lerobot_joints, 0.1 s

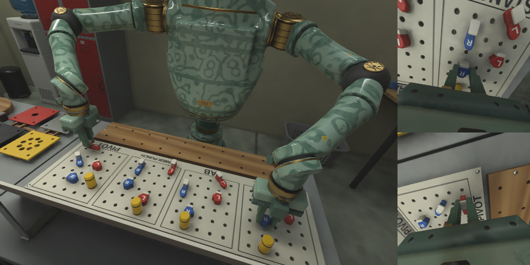R joints 85 64 -107 103 100 -77 -25, 422 -351 876, 0 1 -100, -100 0 0, 14. L joints 83 39 -104 78 107 -79 63, 527 265 866, 0 0 -100, 1 100 0, 26. Torso joints 370. Base. Camera 853 128 1326, -80 -16 -58, -25 96 8
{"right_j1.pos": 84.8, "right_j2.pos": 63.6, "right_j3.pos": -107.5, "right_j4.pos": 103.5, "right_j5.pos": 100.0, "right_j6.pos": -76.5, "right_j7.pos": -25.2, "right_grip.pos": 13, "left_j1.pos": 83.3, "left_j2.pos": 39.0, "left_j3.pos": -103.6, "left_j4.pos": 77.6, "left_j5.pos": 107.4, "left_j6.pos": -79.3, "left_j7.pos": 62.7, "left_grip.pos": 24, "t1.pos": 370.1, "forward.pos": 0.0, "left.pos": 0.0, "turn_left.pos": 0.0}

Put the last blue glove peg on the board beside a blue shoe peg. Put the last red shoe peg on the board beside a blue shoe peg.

{"right_j1.pos": 84.1, "right_j2.pos": 63.1, "right_j3.pos": -107.5, "right_j4.pos": 102.8, "right_j5.pos": 99.4, "right_j6.pos": -75.7, "right_j7.pos": -25.5, "right_grip.pos": 0, "left_j1.pos": 82.6, "left_j2.pos": 38.8, "left_j3.pos": -103.6, "left_j4.pos": 77.0, "left_j5.pos": 106.9, "left_j6.pos": -78.6, "left_j7.pos": 62.3, "left_grip.pos": 0, "t1.pos": 370.0, "forward.pos": 0.2, "left.pos": 0.1, "turn_left.pos": 0.0}
